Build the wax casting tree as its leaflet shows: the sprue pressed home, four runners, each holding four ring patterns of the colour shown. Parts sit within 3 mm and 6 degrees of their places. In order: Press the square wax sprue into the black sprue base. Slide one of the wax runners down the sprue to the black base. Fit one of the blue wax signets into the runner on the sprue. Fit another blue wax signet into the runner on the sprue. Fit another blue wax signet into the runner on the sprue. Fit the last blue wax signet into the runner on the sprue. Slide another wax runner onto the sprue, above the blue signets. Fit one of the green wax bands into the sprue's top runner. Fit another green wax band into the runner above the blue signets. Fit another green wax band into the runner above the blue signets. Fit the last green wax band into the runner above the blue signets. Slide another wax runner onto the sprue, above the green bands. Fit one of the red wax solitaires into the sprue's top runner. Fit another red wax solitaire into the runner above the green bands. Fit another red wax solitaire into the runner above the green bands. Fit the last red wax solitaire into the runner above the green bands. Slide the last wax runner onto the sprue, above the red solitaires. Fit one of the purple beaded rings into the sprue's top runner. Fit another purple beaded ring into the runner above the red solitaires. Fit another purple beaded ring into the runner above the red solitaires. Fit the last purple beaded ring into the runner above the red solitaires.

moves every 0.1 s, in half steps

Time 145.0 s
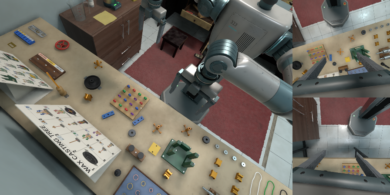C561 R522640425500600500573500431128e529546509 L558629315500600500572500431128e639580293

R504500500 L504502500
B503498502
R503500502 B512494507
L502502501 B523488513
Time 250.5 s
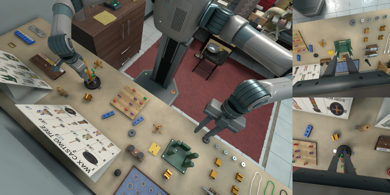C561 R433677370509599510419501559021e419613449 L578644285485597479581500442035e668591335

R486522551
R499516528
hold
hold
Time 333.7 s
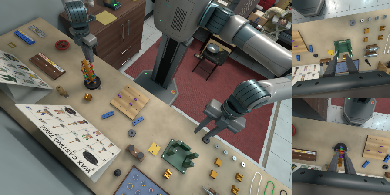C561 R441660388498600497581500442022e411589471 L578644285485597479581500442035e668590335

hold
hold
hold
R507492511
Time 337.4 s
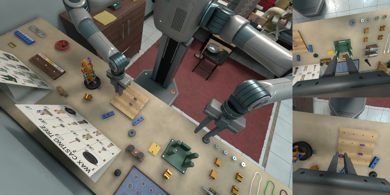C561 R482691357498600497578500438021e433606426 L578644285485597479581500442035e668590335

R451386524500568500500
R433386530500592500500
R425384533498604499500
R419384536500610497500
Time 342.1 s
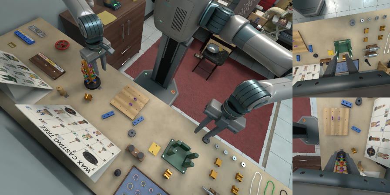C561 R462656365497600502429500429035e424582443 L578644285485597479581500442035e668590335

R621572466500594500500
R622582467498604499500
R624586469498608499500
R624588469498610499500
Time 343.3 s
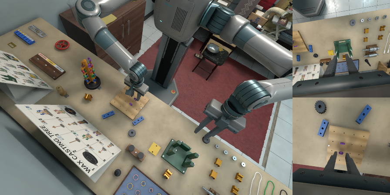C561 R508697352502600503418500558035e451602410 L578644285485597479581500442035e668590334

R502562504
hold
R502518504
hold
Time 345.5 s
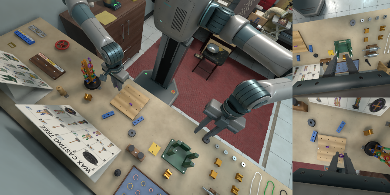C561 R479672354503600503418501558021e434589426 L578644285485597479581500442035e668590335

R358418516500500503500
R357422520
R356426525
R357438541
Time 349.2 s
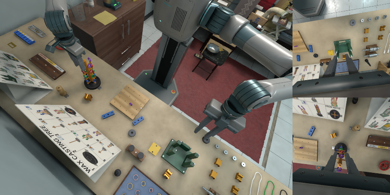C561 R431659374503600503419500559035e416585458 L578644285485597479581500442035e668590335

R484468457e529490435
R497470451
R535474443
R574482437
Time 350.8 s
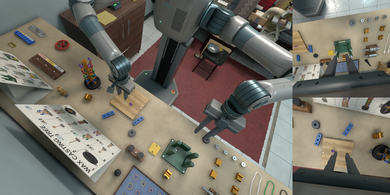C561 R492682345501600504419499558035e446595414 L578644285485597479581500442035e668591335

R574592487
R542592497
R518588500
R506576502
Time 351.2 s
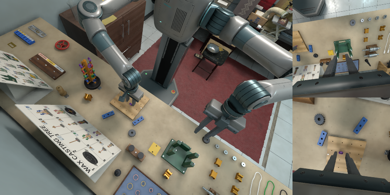C561 R502697343502600504419499558035e453604408 L578644285485597479581500442035e668591334

R500552503
R502528504
hold
hold
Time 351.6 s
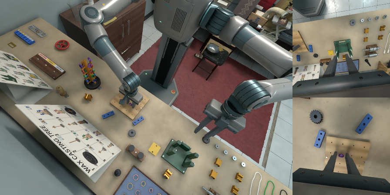C561 R502703342502600503419500558035e453608408 L578644285485597479581500442035e668591334

hold
hold
R499500504500500500465
hold
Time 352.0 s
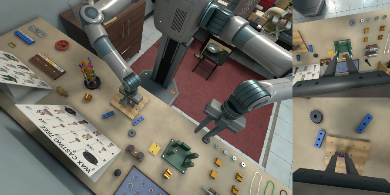C561 R502703342502600503419500558029e453608408 L578644285485597479581500442035e668591334

hold
R500500503
R500486503
R500458503
R493426505
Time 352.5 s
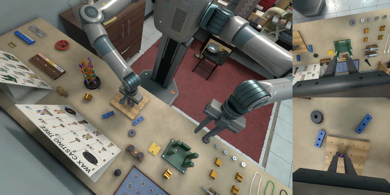C561 R502701342502600503419500558021e453607408 L578644285485597479581500442035e668591334

R484402507
R457396516
R421402525
R391410533
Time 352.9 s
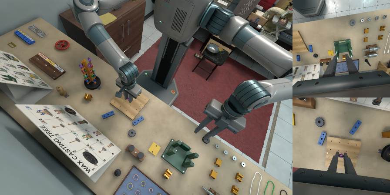C561 R496686344502600503419500558021e448597412 L578644285485597479581500442035e668591334

R370416539
R363416541
R360416541e442464566
R360416541e448466564
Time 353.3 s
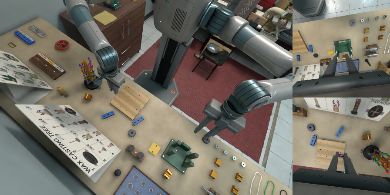C561 R478674349502600503419500558021e435590425 L578644285485597479581500442035e668591335

R360416541e454466563
R359420543500502500500
R356422546500508500500
R354434554500520500500
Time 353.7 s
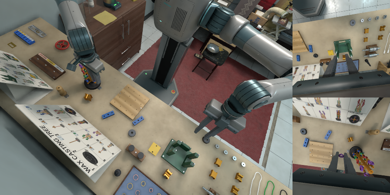C561 R453659355502600503419500559021e427583438 L578644285485597479581500442035e668590335

R353450564502538501500
R360470575502558501500
R373486581502576501500
R396496585500592500500
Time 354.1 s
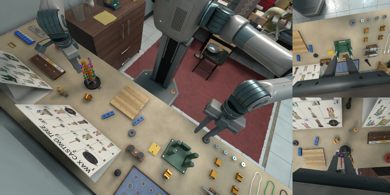C561 R430652366503600502438500579021e419581452 L578644285485597479581500442035e668590335

R426500587500606500500e473500569
R457502584500616500500
R483502582502622501500
R506504573502622501500
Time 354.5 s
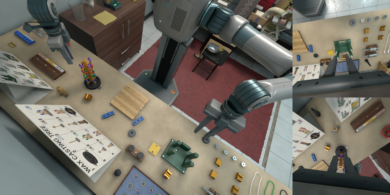C561 R421652379504600500494500600021e414579467 L578644285485597479581500442035e668591335

R529506561500618500500
R546512544501600498500
R556520521501574498500
R549520505501546498500
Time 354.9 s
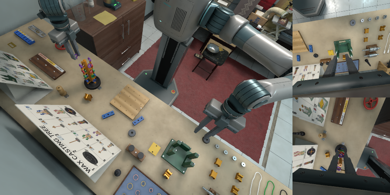C561 R426654387503600498550501587021e413578475 L578644285485597479581500442035e668591335

R533516499
hold
hold
hold
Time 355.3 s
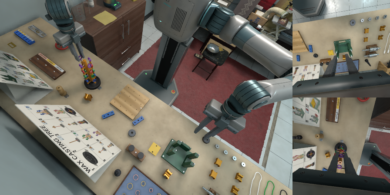C561 R430656386503600498558500581021e413578473 L578644285485597479581500442035e668591335

hold
hold
R500506503501500498500
R500510503503500497500
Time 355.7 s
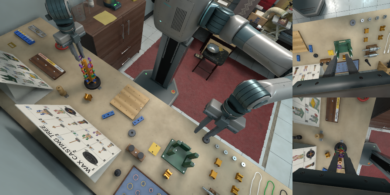C561 R430656386503600499558499581021e413578473 L578644285485597479581500442035e668591335

R500512503
R500510503
R500508503501500498500
R502506504
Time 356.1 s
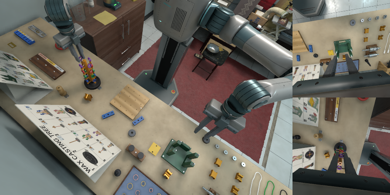C561 R430657386504600500558498581021e413579472 L578644285485597479581500442035e668591335

R502506504
R502506504
R500508503
R500508503
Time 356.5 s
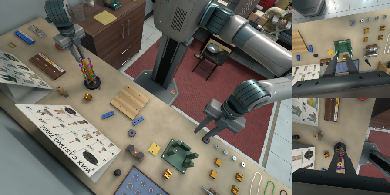C561 R430658386505600500558497581021e413580472 L578644285485597479581500442035e668591335

R499510504
R499510504
hold
R499506504
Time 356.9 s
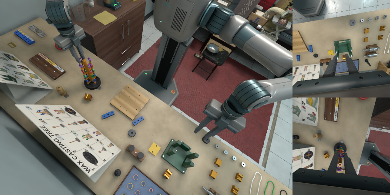C561 R430659386505600500558497581021e413580472 L578644285485597479581500442035e668591335

hold
hold
hold
R499502504500500500514
hold
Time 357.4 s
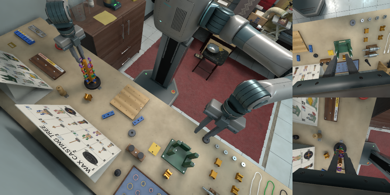C561 R430660386505600500558497581033e413581472 L578644285485597479581500442035e668591335

hold
hold
R503496503
R502476504
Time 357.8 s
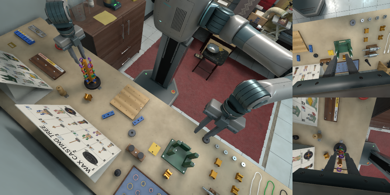C561 R429660386505600500558497581035e413581472 L578644285485597479581500442035e668591335

R499452504499500502500e509478484
R490434505499494502500
R482430506497484500500
R465446504497462497500
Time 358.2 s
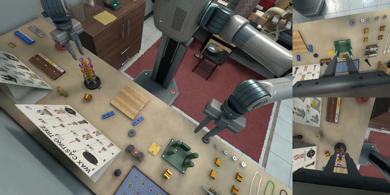C561 R428651386504600499556498583035e413576474 L578644285485597479581500442035e668590335

R453468500497442497500
R464488499497434495500
R491498495497436495500
R535502496497442495500
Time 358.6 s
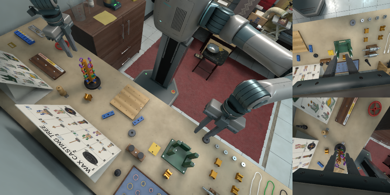C561 R423647386507600500527499596035e413577474 L578644285485597479581500442035e668590335

R573502494497448495500
R597502493498452493500
R609500493498456493500
R600502493499460492500e514504444
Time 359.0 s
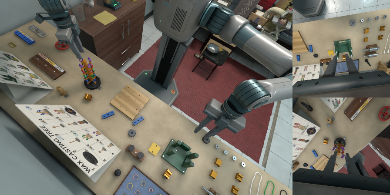C561 R433647385510599500502499600035e414578470 L578644285485597479581500442035e668590335

R585502496499468492500
R557502498500478494500
hold
hold
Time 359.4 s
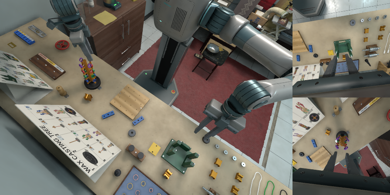C561 R446647383513599502484500599035e415577466 L578644285485597479581500442035e668590335

hold
hold
hold
R485494521500486500500
R465488541500468497500
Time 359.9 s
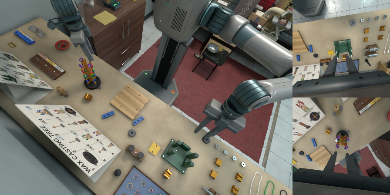C561 R446647384514599503482500598035e415577467 L578644285485597479581500442035e668590335

R440478567500446497500
R422472586501430496500
R410468600503418497500
R405466606504414495500
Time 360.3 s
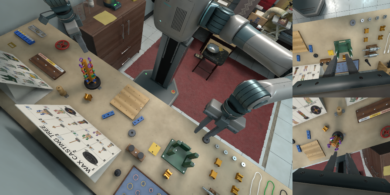C561 R435643395514599507450500587035e412579477 L578644285485597479581500442035e668590335

R404464607505410497500e491506550
R404464607505410497500
R405464606505412497500
R409466601506416500500e501484543
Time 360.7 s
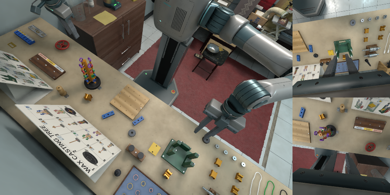C561 R420637411510598515415500553035e410580489 L578644285485597479581500442035e668590335

R423472587506428500500e506472534
R440476567504444501500e507468522
R464486543503466500500e506478502
R482492521503482500500
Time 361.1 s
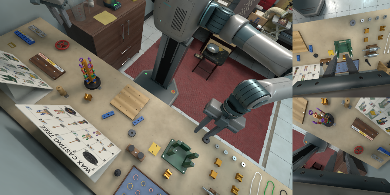C561 R409633423504598520402500522035e411576498 L578644285485597479581500442035e668590335

hold
hold
hold
hold
